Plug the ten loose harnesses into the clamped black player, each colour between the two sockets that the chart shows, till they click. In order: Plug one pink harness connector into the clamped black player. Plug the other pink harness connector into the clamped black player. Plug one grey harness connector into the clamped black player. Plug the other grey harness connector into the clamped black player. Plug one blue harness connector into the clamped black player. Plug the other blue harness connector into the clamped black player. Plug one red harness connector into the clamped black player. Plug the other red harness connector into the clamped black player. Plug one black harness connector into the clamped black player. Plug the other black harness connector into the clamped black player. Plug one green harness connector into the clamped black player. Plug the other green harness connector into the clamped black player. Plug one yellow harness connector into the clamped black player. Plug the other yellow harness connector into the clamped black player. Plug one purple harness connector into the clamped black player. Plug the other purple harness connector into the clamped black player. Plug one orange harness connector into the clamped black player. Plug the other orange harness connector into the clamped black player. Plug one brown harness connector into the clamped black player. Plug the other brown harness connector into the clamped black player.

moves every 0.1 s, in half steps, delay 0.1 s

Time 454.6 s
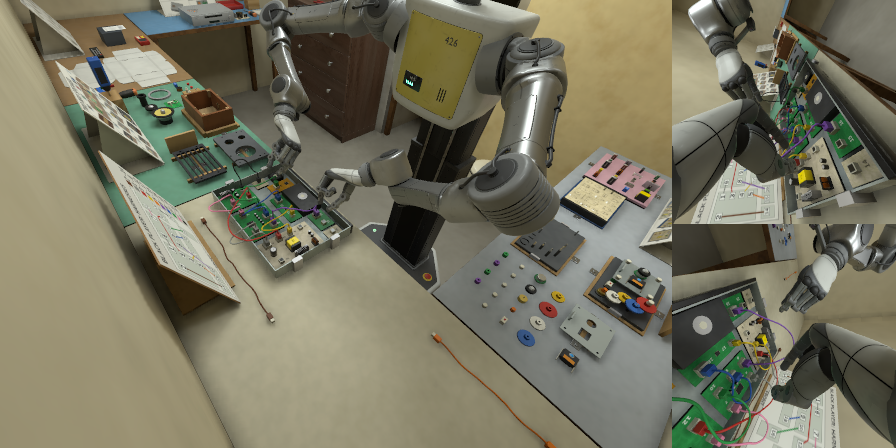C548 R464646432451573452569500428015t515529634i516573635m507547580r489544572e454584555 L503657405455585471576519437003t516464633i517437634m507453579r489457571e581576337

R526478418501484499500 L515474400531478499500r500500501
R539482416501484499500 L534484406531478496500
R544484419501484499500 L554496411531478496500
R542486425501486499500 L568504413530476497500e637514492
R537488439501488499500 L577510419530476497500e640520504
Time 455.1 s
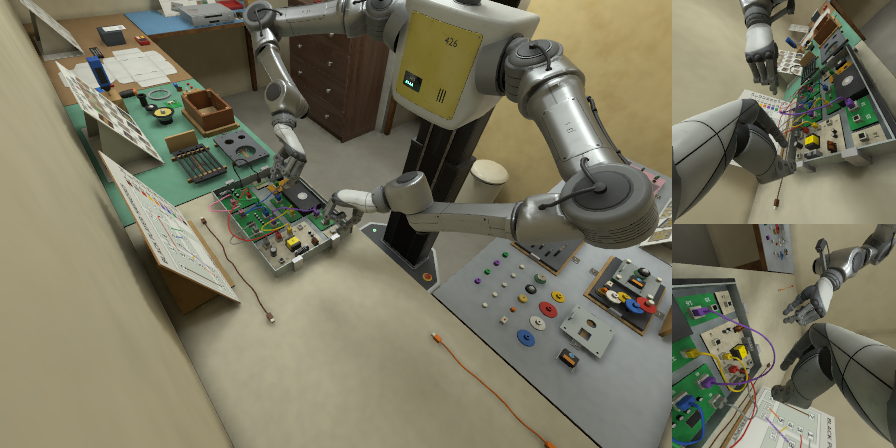C548 R472642412458574447578500438015t515529634i516573635m507547580r489544572e448581536 L511654383462592486586529459012t515469634i516430635m507452580r489457572e608574331

R526490456500492500500 L580512421530478497500e637526517
R513494480500496500500 L580514421530478497500e637534528
L580516421530478497500e636546541
L580516421530476497500
L580516419530476497500
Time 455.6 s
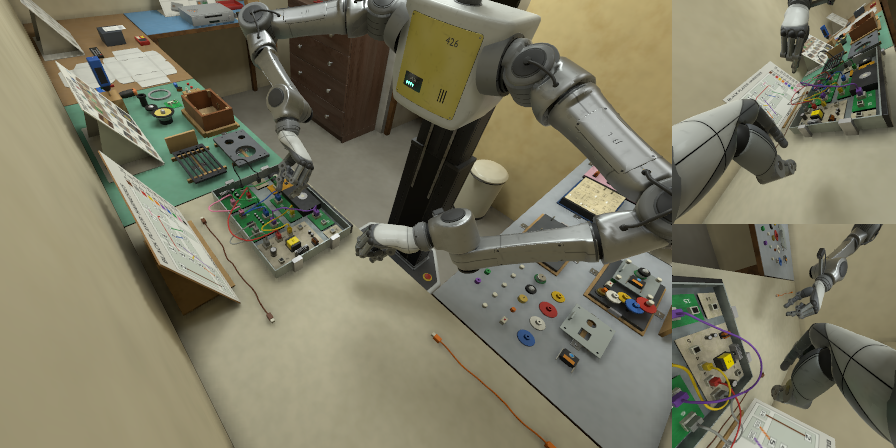C548 R476641404461575446581500442015t515529634i516573635m507547580r489544572e446580524 L535658360466594506593534490012t515469634i516430635m507452580r489457572e651582339

L580516419530476497500
L581516420530476497500
L580516421530476497500
L579516420530476497500e551518539
L579516420530476497500e537516531
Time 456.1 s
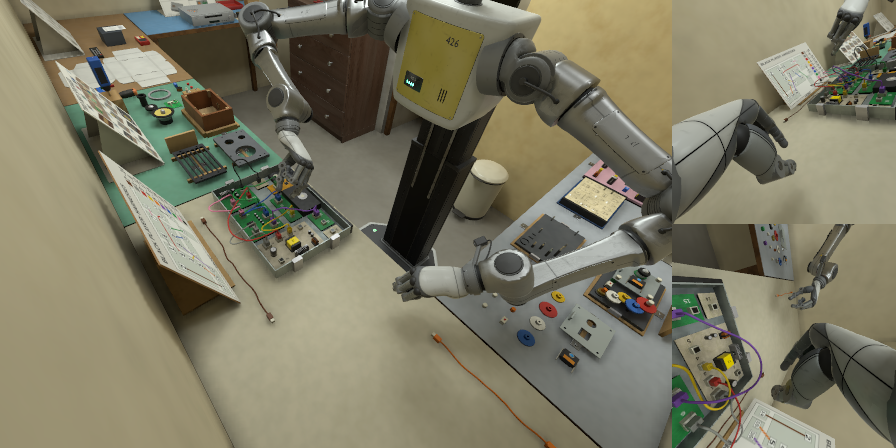C548 R476641404461575446581500442015t515529634i516573635m507547580r489544572e446580524 L554661341466591523594530516012t515469634i516430635m507452580r489457572e670589350

L579516423530476497500e528506523
L578518430530476497500
L574524440528476496500
L567528453529476494500
L563530463531474496500
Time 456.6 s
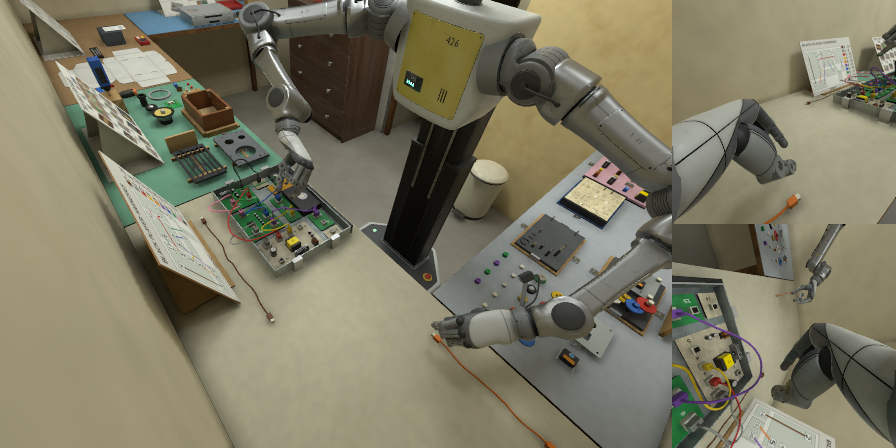C548 R476641404461575446581500442015t515529634i516573635m507547580r489544572e446580524 L575666323462584540588520543012t515469634i516430635m507452580r489457572e678589356

L561532472530476497500
L557536476528478496500
L549536482524480495500
L539534487520484496500
L525530493513490498500
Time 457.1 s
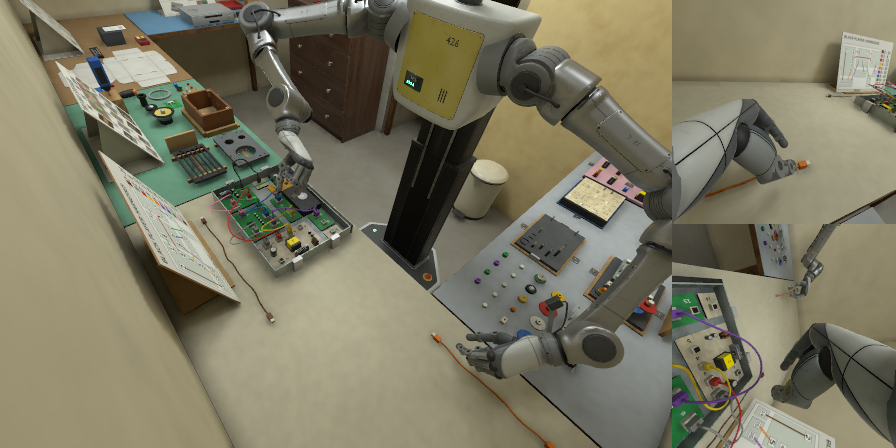C548 R476641404461575446581500442015t515529634i516573635m507547580r489544572e446580524 L589675316455573552578503562012t515469634i516430635m507452580r489457572e679592358

L513522498
L504510501501498499500
hold
hold
hold
hold
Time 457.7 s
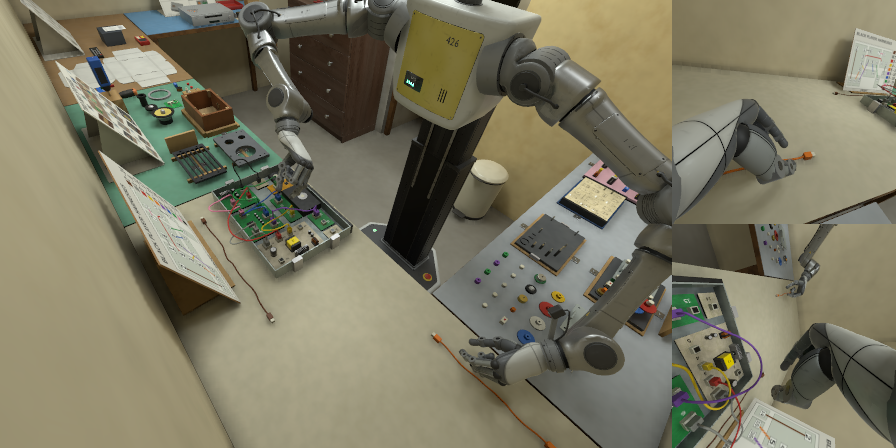C548 R476641404461575446581500442015t515529634i516573635m507547580r489544572e446580524 L592679316454571554576500565012t515469634i516430635m507452580r489457572e679595359

hold
R499498504
L499496504
hold
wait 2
L489504509
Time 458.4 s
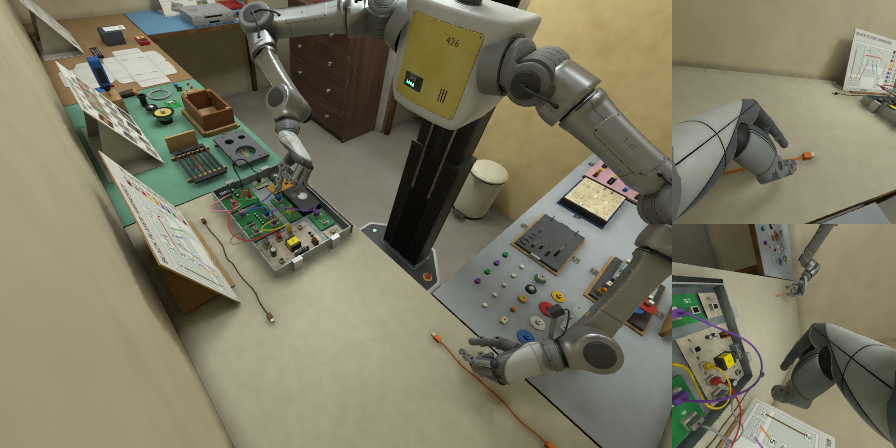C548 R476641404461575446581500442015t515529634i516573635m507547580r489544572e446580524 L592678316454571554576500565012t515469634i516430635m507452580r489457572e679594359

L478510518
L466514526
L462516527
L463516529
L470518527
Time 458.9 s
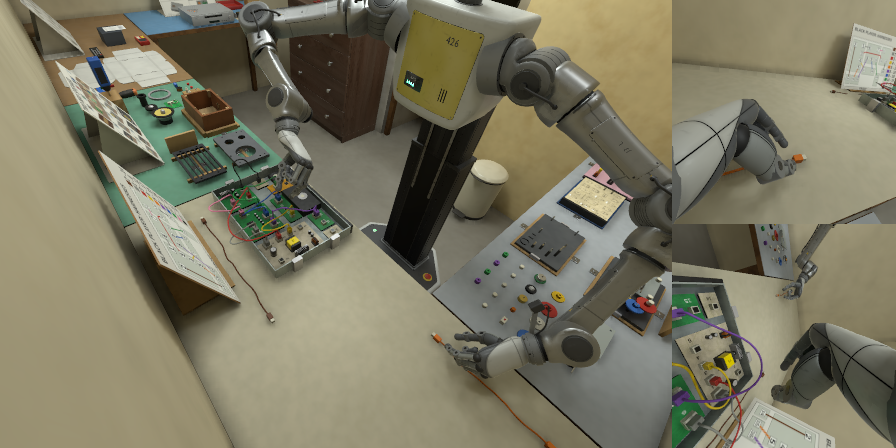C548 R476641404461575446581500442015t515529634i516573635m507547580r489544572e446580524 L584682321454570554576500565012t515469634i516430635m507452580r489457572e677598359

L480518516497498500500
L488516510
L495514509
L497514506500500500500
L499512504
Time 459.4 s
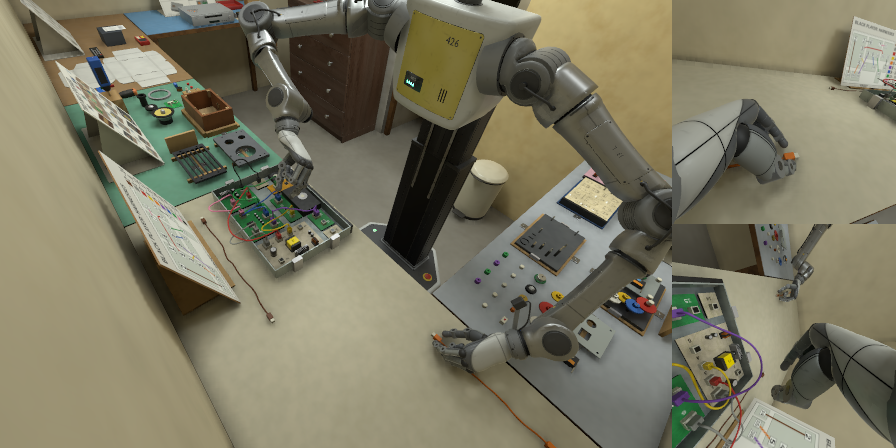C548 R476641404461575446581500442015t515529634i516573635m507547580r489544572e446580524 L580687324454571553575500566012t515469634i516430635m507452580r489457572e675603360

L499508504
hold
hold
L500500503t500497500i500502500
Lt500496500i500503500
Li501503500
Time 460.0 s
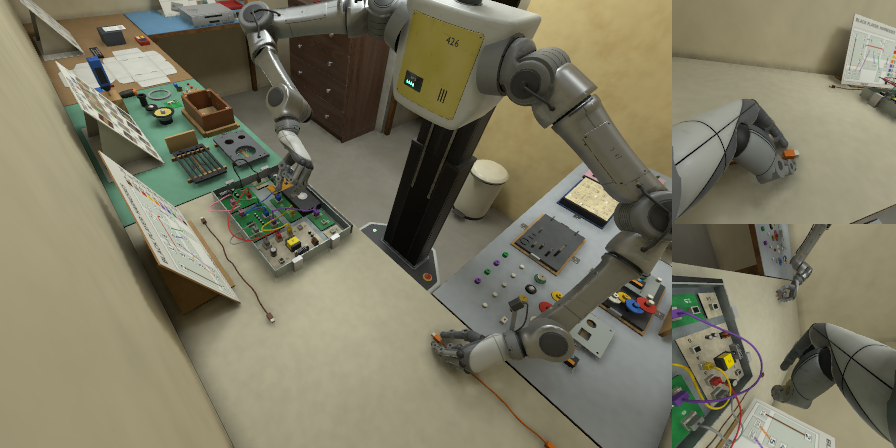C548 R476641404461574446581500442015t515529634i516573635m507547580r489544572e446580524 L580689324454571553575500566011t515468634i516431635m507452580r489457572e674605360

Lt501496500i501504500
Lt500496500
Lt501496500i500503500
Lt501496500i500503500
Lt501496500i500503500
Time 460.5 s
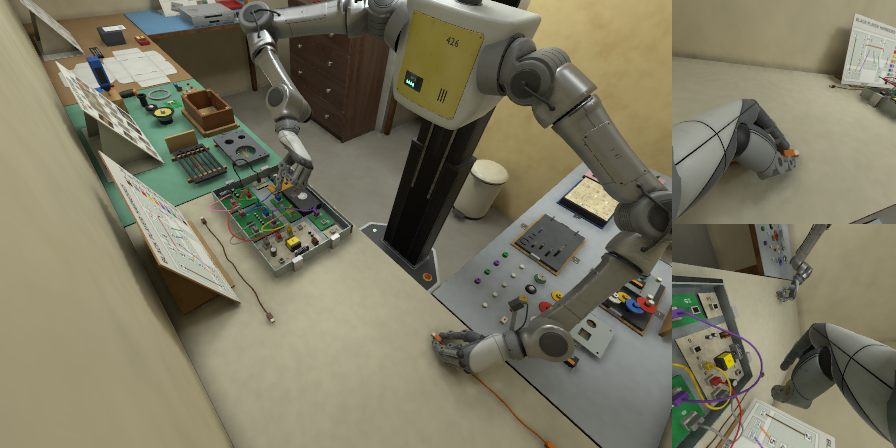C548 R476641404461575446581500442015t515529634i516573635m507547580r489544572e446580524 L580689324454571553575500566003t516464634i517436635m507452580r489457572e674604360

Lt501495500i500504500
Lt501492498i501506498r500500499
Lt503477491i504521491m500501497r500500497
Lt505464481i507534481
Lt505462479i507537478m500500496r500500497
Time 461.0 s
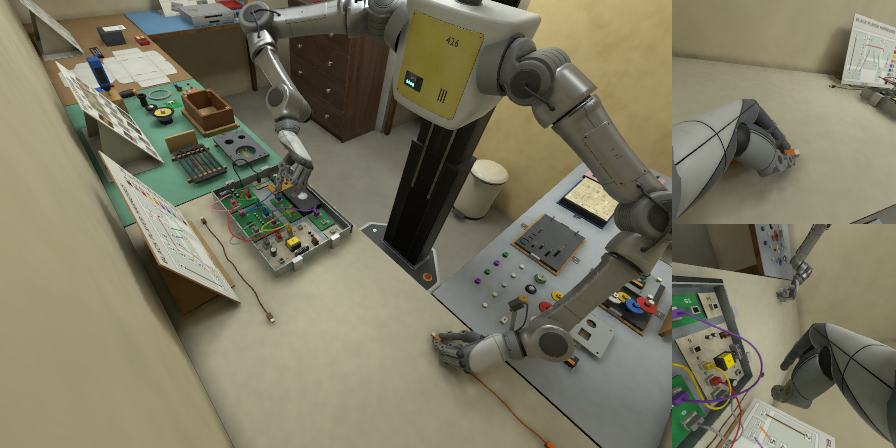C548 R476641404461575446581500442015t515529634i516573635m507547580r489544572e446580524 L580689324454571553575500566000t517460634i519438635m507453578r489457570e674605360

Lt504469485i505531483m500500497r500500497
Lt502478491i504524489m500500497r500500497
Lt501484494i503517493m500500497r500500497
Lt501484494m500500497r500499497
L500488503t501483494m500500497r500499497
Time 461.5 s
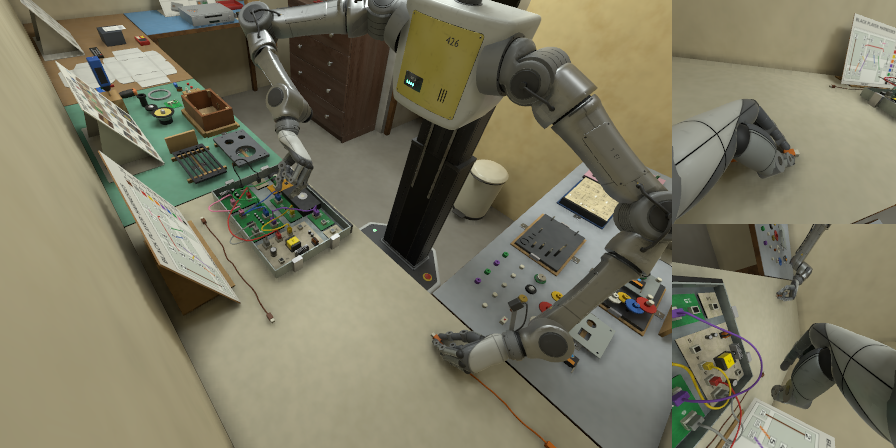C548 R476641404461575446581500442015t515529634i516573635m507547580r489544572e446580524 L580689324454571553575500566000t517460634i518438635m507453573r489456565e674605360

L500470503t501483494m500500497r500499497
L499452504496504502500t501483494m500500497r500499497
L495438509490510502500t502481493i503518492m500499497
L492430512487516502500t502477491i503522490r500499499
L489428515483520504500t503473488i503526487r500499499e511456491
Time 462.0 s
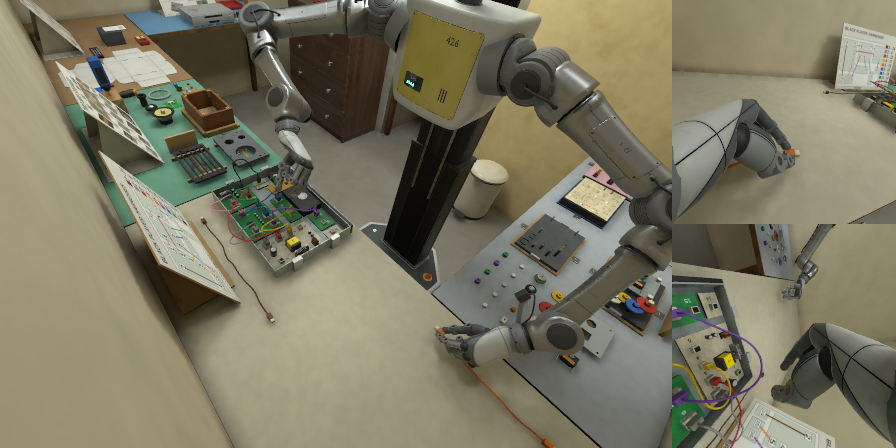C548 R476641404461575446581500442015t515529634i516573635m507547580r489544572e446580524 L579679325456573552578504562000t517461634i520439635m507452569r489455561e677598359

L487428518479524502500t504469485i502529484e510458492
L485432522476526502500t504466483i502532482e505456488
L481434526475528504500t505463480i505536478e501456487
L479434529476528505500t505463480i507536479e499458489
L477432531476528505500t505463480e495460487
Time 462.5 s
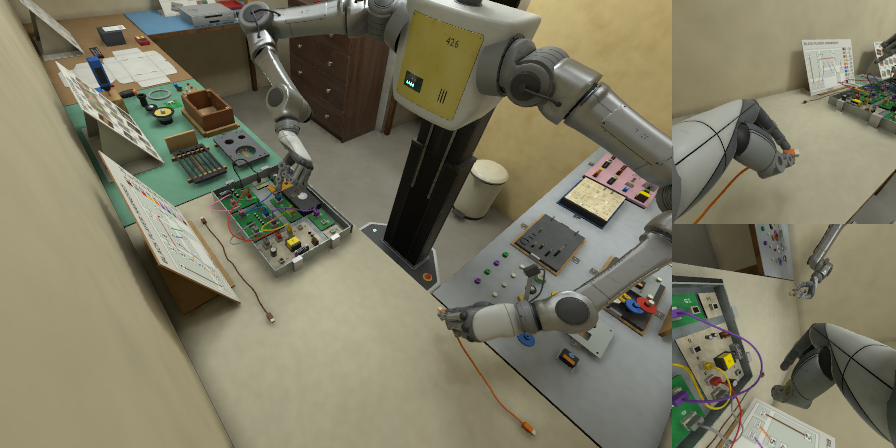C548 R476641404461575446581500442015t515529634i516573635m507547580r489544572e446580524 L575661329465583544590516541000t517460633i518439635m507452568r489454560e680585356

L477434534475528504500t505463481
L477434534475528504500t505467483i507532482
L476434535476528502500t505463480i507536479
L475434534478528504500t505463480
L475434534476528505500t505466483i507532482
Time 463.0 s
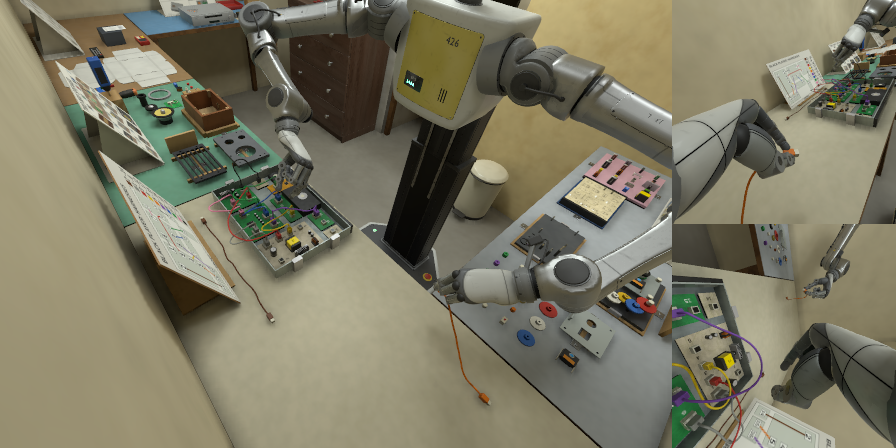C548 R476641404461575446581500442015t515529634i516573635m507547580r489544572e446580524 L569645337472591532596525512000t517460633i518439635m507452568r489454560e679572353

L476434535475528504500t505463481i507536479
L476436535475528504500t504470485i506530484m500499499r500499500
L472442534476526502500t503477491i504523490
L467446533478526504500t503479492i504521491
L460452532478528504500t502481493i503518492
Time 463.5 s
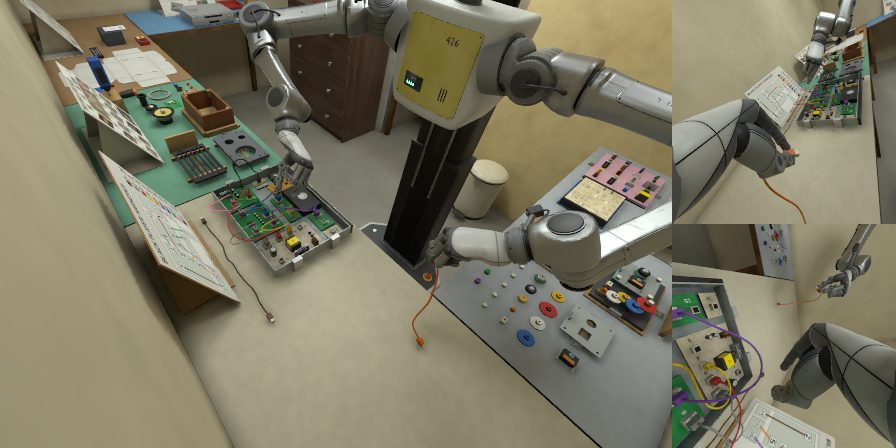C548 R476641404461574446581500442015t515529634i516573635m507547580r489544572e446580524 L562629345476596516594527481000t517460634i519439635m507451567r489453560e675560351

L456460530478528504500t503477491i502522490
L449462529476526502500t502481493i501519492
L443464529476526502500t503477491i503522490
L438464530476526505500t504473488i505525488
L432466530476526505500t504469485i506529485
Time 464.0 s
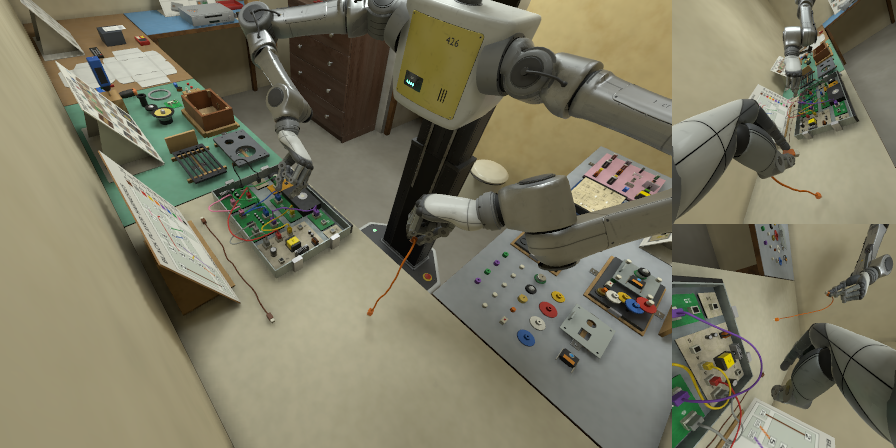C548 R476641404461575446581500442015t515529634i516573635m507547580r489544572e446580524 L548620351475597501586522453000t517461634i517439635m507451567r489453560e666559344

L429466527476526502500t505465483i507532482m500500501
L426466527476526502500t506462480i508535479
R504502496 L425466526478526504500t506463480
R508508483 L426466527478526504500t505463480
R511514464499500501500 L429468527478524504500t505463480
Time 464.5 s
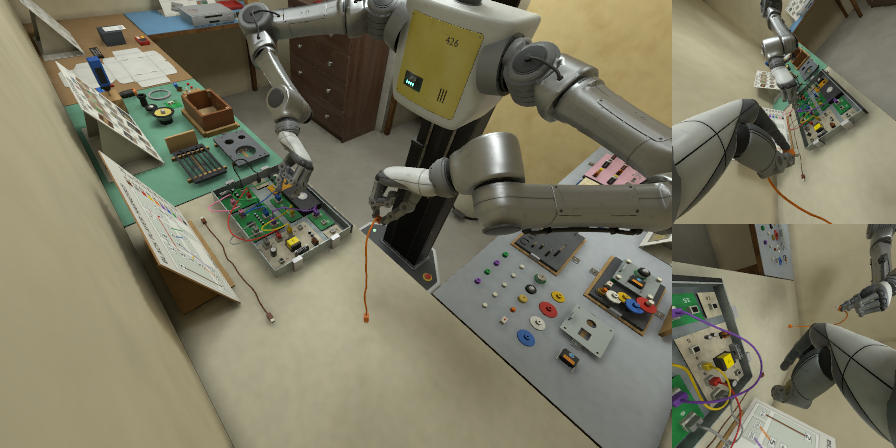C548 R477642402461575446581500442015t515529634i516573635m507547580r489544572e446581522 L526610357471594485569510429000t517460633i517439635m507451568r489453560e641567333

R515518448 L432470527478522504500t505463481
R520522437496500502500 L439476523482518502500t505463481i508536479
R523526424 L444480519487514502500t505463481
R523528424497500503500 L454486518492510503500t505463481
R522524431 L462492514t505463481
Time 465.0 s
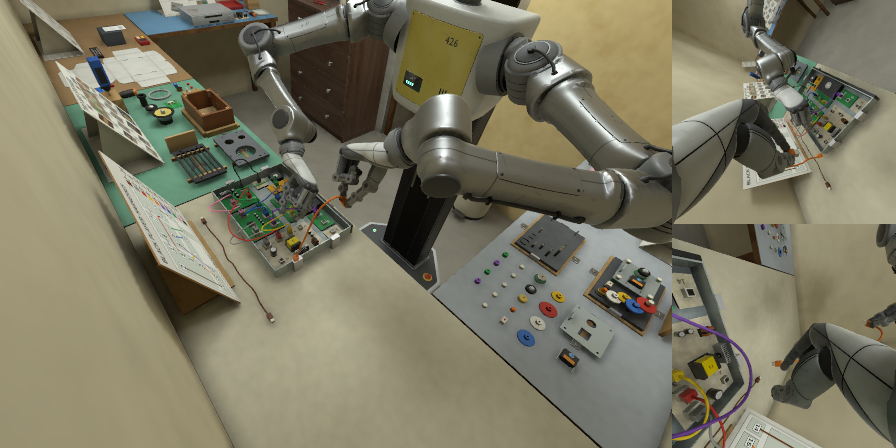C548 R481648386460573445581500442015t515529634i516573635m507547580r489544572e448589509 L511605362466591477558501418000t517460633i517439635m507451568r489453560e623567330

R520518442496500502500 L471494511t504466483i507533481
R516514455 L479496511499500501500t503473488i505526487m500500499
R510510474 L486498509t502481493i503519492m500500498r499500499
Lt502484494i503516493m500500499
R501498501 Lt502484494
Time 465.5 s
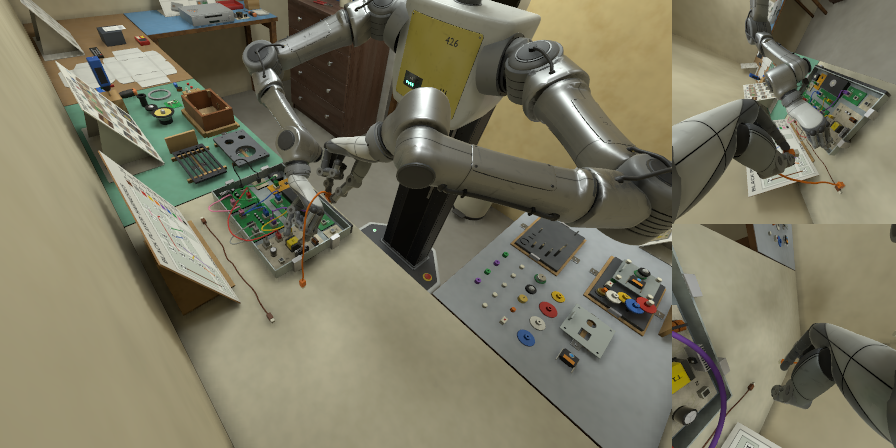C548 R484653374459572444581500441015t515529634i516573635m507547580r489544572e453596495 L505605364465591476557500418000t517461634i517439635m507451566r489453559e615568330

Lt502483494m500500501r500500501
Lt502483494
L500498503t502483494
Lt502483494
Lt502483494
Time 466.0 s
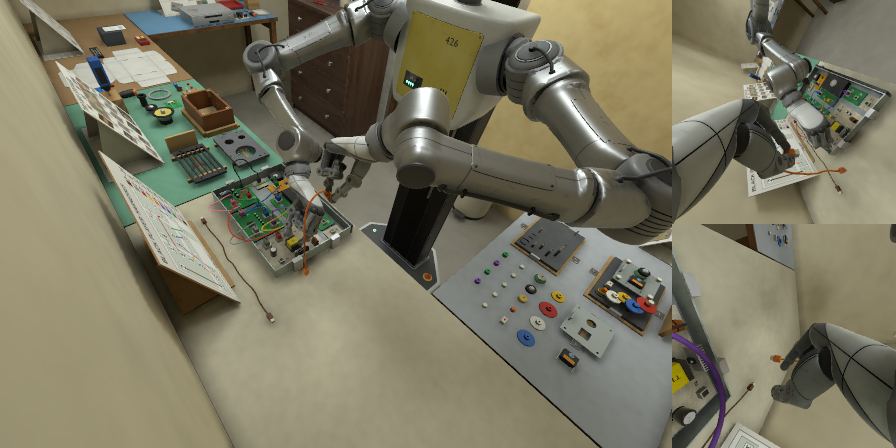C548 R484653374459572444581500441015t515529634i516573635m507547580r489544572e453597495 L505605364465591476557500418000t517461634i519438635m507451567r488453560e615568330

hold
hold
hold
hold
hold
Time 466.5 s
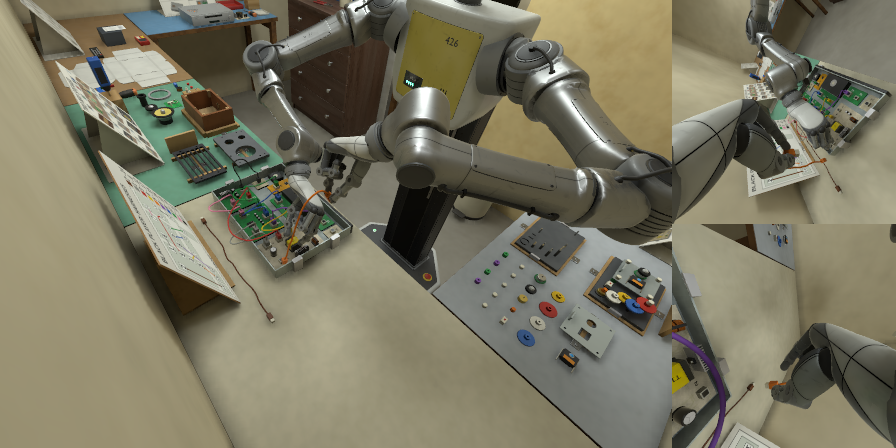C548 R484653374460572444581500442015t515529634i516573635m507547580r489544572e453597495 L505605364465591476557500418000t517461634i519438635m507451567r488453560e615568330

hold
hold
hold
hold
hold
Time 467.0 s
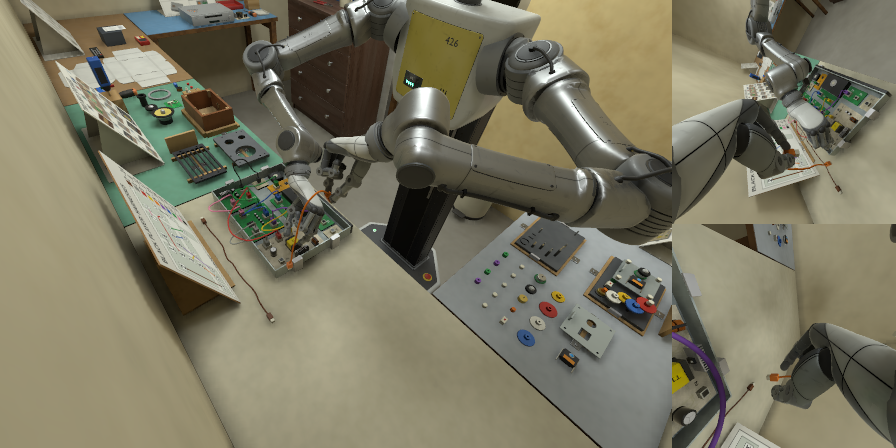C548 R484653374460572444581500441015t515529634i516573635m507547580r489544572e453597495 L505605364465591476557500418000t517461634i519438635m507451567r488453560e615568330

hold
hold
hold
hold
hold
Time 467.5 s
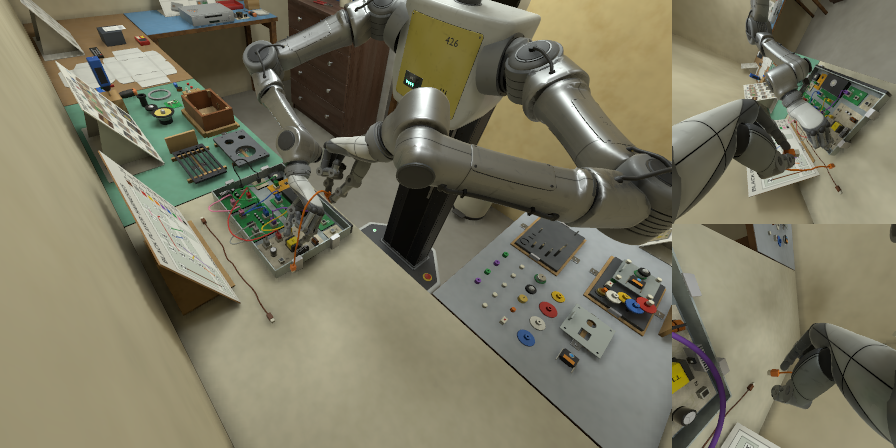C548 R484653374460572444581500441015t515529634i516573635m507547580r489544572e453597495 L505605364465591476557500418000t517461634i519438635m507451567r488453560e615568330

hold
hold
hold
hold
hold
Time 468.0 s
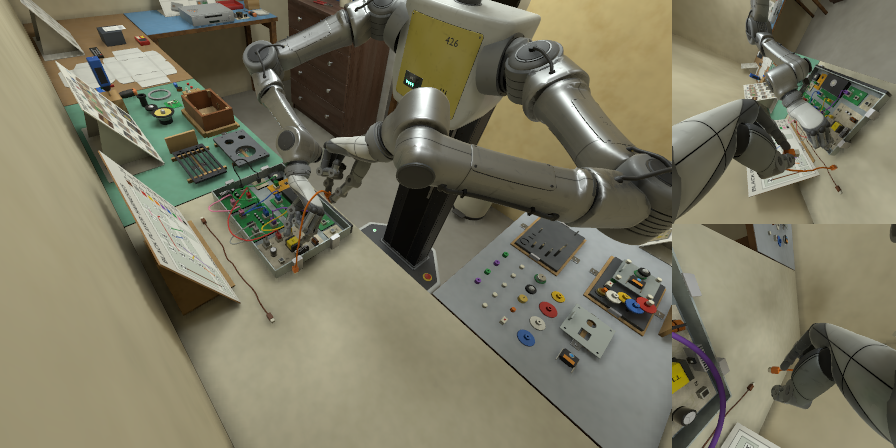C548 R484653374460572444581500441015t515529634i516573635m507547580r489544572e453597495 L505605364465591476557500418000t517461634i519438635m507451567r488453560e615568330

hold
hold
hold
hold
hold
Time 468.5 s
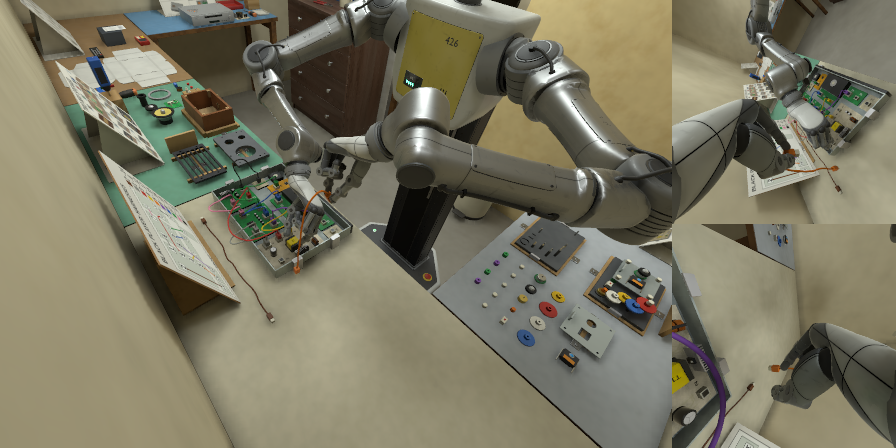C548 R484653374460572444581500442015t515529634i516573635m507547580r489544572e453597495 L505605364465591476557500418000t517461634i519438635m507451567r488453560e615568330

hold
hold
hold
hold
hold
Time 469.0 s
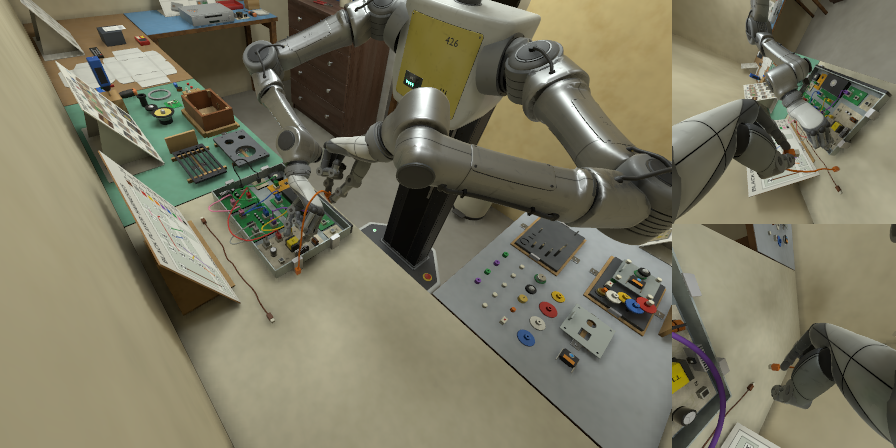C548 R484653374460572444581500441015t515529634i516573635m507547580r489544572e453597495 L505605364465591476557500418000t517461634i519438635m507451567r488453560e615568330

hold
hold
hold
hold
hold
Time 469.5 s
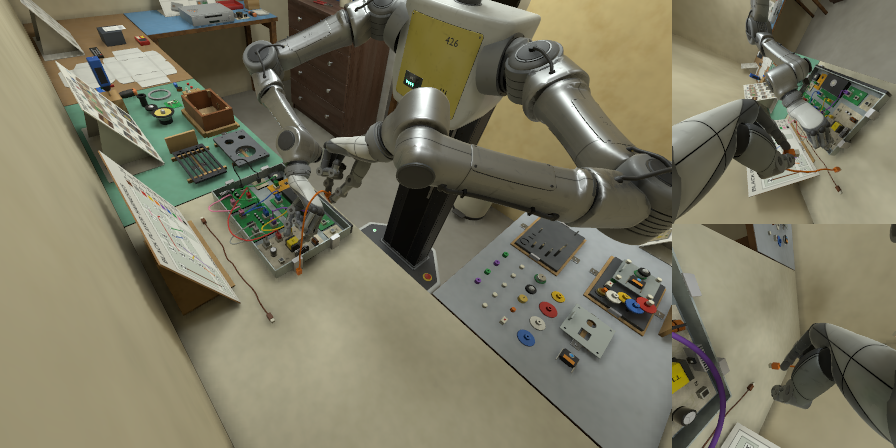C548 R484653374460572444581500441015t515529634i516573635m507547580r489544572e453597495 L505605364465591476557500418000t517461634i519438635m507451567r488453560e615568330

hold
hold
hold
hold
Lt505483494
